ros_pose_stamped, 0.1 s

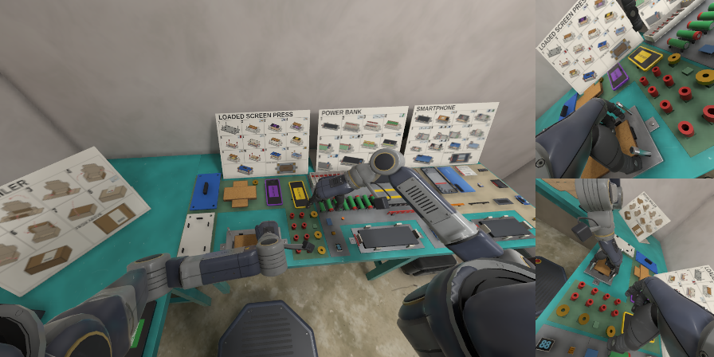R 414 -217 149, 0 1 -100, 17 98 1, 55, tips 15 -1 124, 15 95 126, 6 43 74, -10 40 66, -21 39 60. L 364 -44 25, 2 0 -100, -100 1 -2, 52, tips 15 -1 124, 15 -91 125, 6 -44 64, -10 -43 56, -22 -41 51. Base. Camera 111 -8 667, 65 -5 -76, -8 -100 0
right_pose: {position: {x: 0.4143, y: -0.2175, z: 0.1492}, orientation: {x: 0.087, y: 0.996, z: 0.005, w: 0.002}}
right_gripper: {position: 0.0555}
right_thumb: {thumb_x: 0.0147, thumb_y: -0.0015, thumb_z: 0.1243}
right_index: {index_x: 0.0152, index_y: 0.0946, index_z: 0.1258}
right_middle: {middle_x: 0.0064, middle_y: 0.0434, middle_z: 0.0744}
right_ring: {ring_x: -0.0095, ring_y: 0.0399, ring_z: 0.0656}
right_little: {little_x: -0.0214, little_y: 0.0393, little_z: 0.0595}
left_pose: {position: {x: 0.3640, y: -0.0438, z: 0.0253}, orientation: {x: -0.705, y: 0.709, z: -0.008, w: 0.008}}
left_gripper: {position: 0.0522}
left_thumb: {thumb_x: 0.0152, thumb_y: -0.0008, thumb_z: 0.1244}
left_index: {index_x: 0.0152, index_y: -0.0915, index_z: 0.1254}
left_middle: {middle_x: 0.0062, middle_y: -0.0444, middle_z: 0.0637}
left_ring: {ring_x: -0.0101, ring_y: -0.0428, ring_z: 0.0565}
left_little: {little_x: -0.0221, little_y: -0.0414, little_z: 0.0512}
base: {forward: 0.0000, left: 0.0000, turn_left: 0.000}

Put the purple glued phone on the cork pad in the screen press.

right_pose: {position: {x: 0.4155, y: -0.2165, z: 0.1485}, orientation: {x: 0.087, y: 0.996, z: 0.005, w: 0.002}}
right_gripper: {position: 0.0551}
right_thumb: {thumb_x: 0.0148, thumb_y: -0.0015, thumb_z: 0.1243}
right_index: {index_x: 0.0152, index_y: 0.0947, index_z: 0.1257}
right_middle: {middle_x: 0.0063, middle_y: 0.0437, middle_z: 0.0741}
right_ring: {ring_x: -0.0095, ring_y: 0.0399, ring_z: 0.0653}
right_little: {little_x: -0.0212, little_y: 0.0394, little_z: 0.0593}
left_pose: {position: {x: 0.3640, y: -0.0436, z: 0.0268}, orientation: {x: -0.705, y: 0.709, z: -0.008, w: 0.008}}
left_gripper: {position: 0.0544}
left_thumb: {thumb_x: 0.0152, thumb_y: 0.0003, thumb_z: 0.1244}
left_index: {index_x: 0.0154, index_y: -0.0942, index_z: 0.1254}
left_middle: {middle_x: 0.0062, middle_y: -0.0444, middle_z: 0.0707}
left_ring: {ring_x: -0.0101, ring_y: -0.0408, ring_z: 0.0635}
left_little: {little_x: -0.0211, little_y: -0.0394, little_z: 0.0572}
base: {forward: 0.0001, left: 0.0000, turn_left: 0.000}
